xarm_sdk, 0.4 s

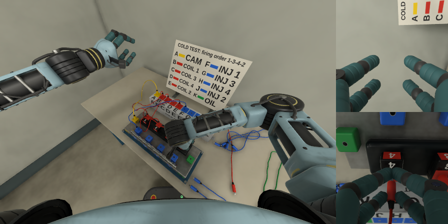R 346 -83 943, 28 -22 -93, 61 79 -1, 0, tips 19 -5 130, 19 6 130, -19 11 131, -19 -13 131. L 598 134 1270, 85 -52 -11, -4 14 -99, 30, tips 19 23 131, 19 -24 131, -19 -24 131, -19 23 131. Base. Head -2 52. Camera 129 -2 1458, 61 -2 -79, -4 -100 0
right.set_servo_cartesian([346.5, -82.8, 942.9, -179.5, 20.8, 142.5])
right.set_gripper_position(0)
right.move_thumb(18.6, -4.8, 130.0)
right.move_index(18.6, 6.0, 130.3)
right.move_middle(-18.6, 11.0, 131.0)
right.move_ring(-18.6, -13.2, 131.1)
left.set_servo_cartesian([597.9, 134.0, 1269.7, -96.4, 5.8, -122.3])
left.set_gripper_position(229)
left.move_thumb(18.5, 22.7, 130.9)
left.move_index(18.6, -23.6, 131.3)
left.move_middle(-18.6, -23.5, 131.5)
left.move_ring(-18.6, 23.0, 131.1)
base.move(0.0, 0.0, 0.0)
head.move(-2.0, 52.1)

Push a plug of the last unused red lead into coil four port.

right.set_servo_cartesian([346.4, -83.0, 939.2, -179.5, 20.8, 142.6])
right.move_thumb(18.6, 4.9, 125.5)
right.move_index(18.6, -8.9, 122.1)
right.move_middle(-18.6, -7.4, 122.4)
right.move_ring(-18.6, 5.0, 123.1)
left.set_servo_cartesian([598.0, 134.2, 1269.5, -96.4, 5.8, -122.3])
left.set_gripper_position(233)
left.move_thumb(18.5, 23.2, 130.9)
left.move_index(18.6, -24.0, 131.2)
left.move_middle(-18.6, -23.1, 131.0)
left.move_ring(-18.6, 23.1, 131.4)
base.move(0.2, 0.0, 0.0)
